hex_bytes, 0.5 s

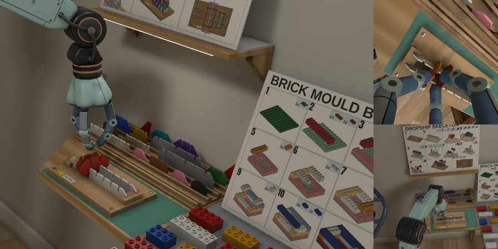R -159 479 1001, 10 100 -1, 79 -9 -61, 16, tips 0 -16 147, 14 8 147, -14 8 147. Base. Camera 1322, 4 39 92, 99 -10 0

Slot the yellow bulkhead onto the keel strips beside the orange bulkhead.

A397BB8277C395B3D9E3F800800800800800800800800800800800800
